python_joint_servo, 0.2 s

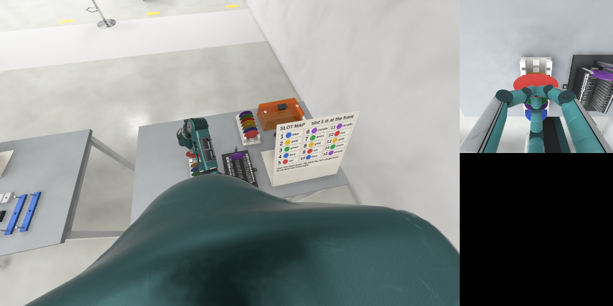R joints 0 18 96 32 -88 131, 513 61 1009, 1 0 -100, -57 -82 0, 0, tips 0 -7 151, 6 3 152, -8 5 152. Torso joints 845. Base. Camera 90 -17 1720, 44 -13 -89, -28 -96 0
arm.servo_j([-0.007, 0.312, 1.679, 0.554, -1.539, 2.294])
arm.gripper.move(0.000)
arm.move_thumb(0.000, -0.007, 0.151)
arm.move_index(0.006, 0.003, 0.152)
arm.move_middle(-0.008, 0.005, 0.152)
torso.move(0.845)
base.move(0.000, 0.000, 0.000)

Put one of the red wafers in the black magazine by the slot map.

arm.servo_j([-0.006, 0.327, 1.701, 0.553, -1.577, 2.317])
arm.move_thumb(0.000, 0.003, 0.145)
arm.move_index(-0.008, -0.005, 0.142)
arm.move_middle(0.006, -0.003, 0.142)
